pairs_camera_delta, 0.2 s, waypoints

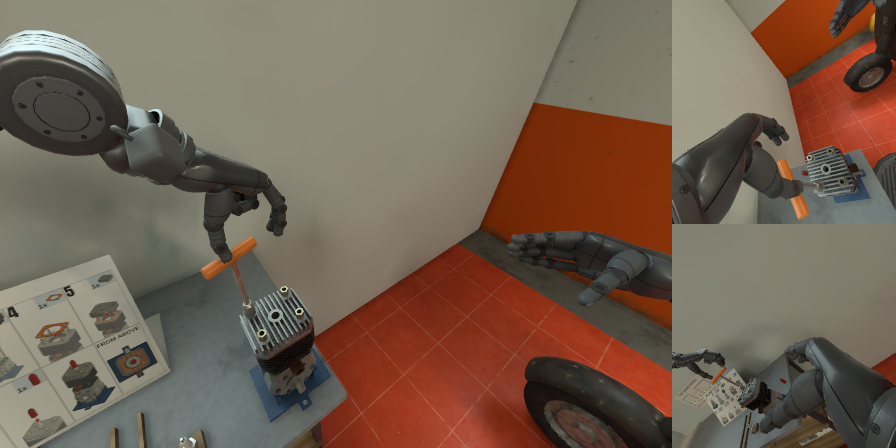R 304 60 363, -97 23 -1, -14 -55 82, 96, tips 15 -12 123, 21 106 124, 4 106 125, -13 107 122, -28 104 102. L -116 19 358, 2 80 60, -67 45 -59, 63, tips 15 -4 125, 24 -82 126, 6 -82 125, -10 -40 66, -21 -39 60. Base. Camera 639, 0 -80 -61

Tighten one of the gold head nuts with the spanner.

R: position x=+1 y=+0 z=+0 thumb thumb_x=+0 thumb_y=+0 thumb_z=+0 middle middle_x=+0 middle_y=+0 middle_z=+0 ring ring_x=+0 ring_y=+0 ring_z=+0 | L: position x=-14 y=+3 z=-6 rotation rx=+0.0 ry=-22.0 rz=-16.1 grip=-9 thumb thumb_x=+1 thumb_y=-11 thumb_z=+0 index index_x=-1 index_y=+5 index_z=+0 middle middle_x=+0 middle_y=+5 middle_z=-1 ring ring_x=+0 ring_y=+0 ring_z=-1 little little_x=+0 little_y=+0 little_z=+0 | base forward=+0 left=+0 turn_left=+0.0
